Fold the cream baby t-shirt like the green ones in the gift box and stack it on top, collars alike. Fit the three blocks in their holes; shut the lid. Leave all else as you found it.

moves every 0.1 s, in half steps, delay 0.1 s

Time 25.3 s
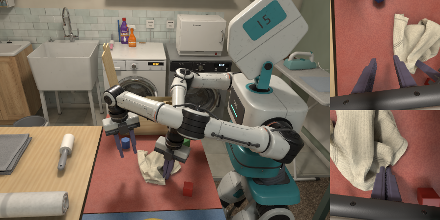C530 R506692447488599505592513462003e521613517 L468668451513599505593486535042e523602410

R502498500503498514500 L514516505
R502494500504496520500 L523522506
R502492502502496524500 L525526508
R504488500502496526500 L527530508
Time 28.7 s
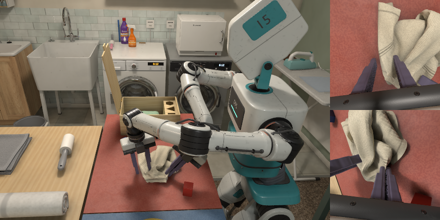C530 R508688446447585508580552470003e526603509 L482692454513599505593486535042e524607398

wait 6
L500502500
hold
hold
L500502500500502500460
L500502500500502500460
L500502500500500500460
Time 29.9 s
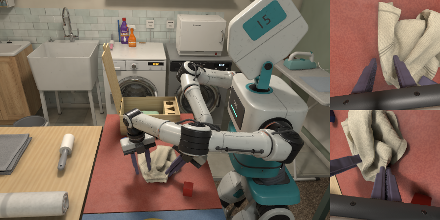C530 R508688446447585508580552470003e526603509 L482692454512599505593487534042e524607398

L500502500502500498463
hold
L500504498500500500500
hold
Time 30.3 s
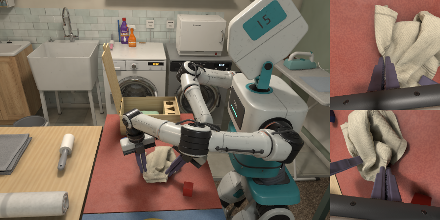C530 R508688446447585508580552470003e526603509 L482692454513599505593486534004e524608398

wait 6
L500504500
hold
hold
hold
hold
R500494504 L498496498500496500500
R499488508498500498500 L496488498498494500500
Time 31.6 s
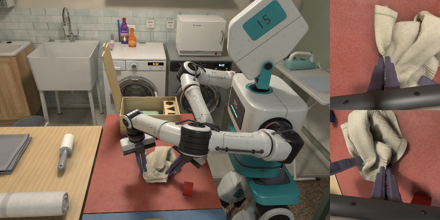C530 R508688447447585508580552470003e526603509 L482692454513599505593486534004e524608398

R499484510 L496482498498492502500
R499484510498500498500 L496478498500490502500
R499482510498498498500 L494476496500490500500
R497480512496498498500 L494476498500490500500
